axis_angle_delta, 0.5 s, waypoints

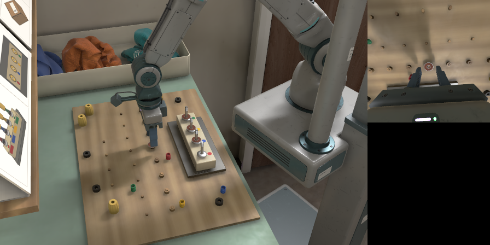R 268 432 49, -1 -2 -100, 93 -37 0, 38. Base. Camera -543 916 867, 63 -46 -63, -59 -81 0

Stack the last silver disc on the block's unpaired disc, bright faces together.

position: 0.0 0.0 -2.0; rotation: 0.99 0.10 -0.01 0.6
base: 0.0 0.0 0.0
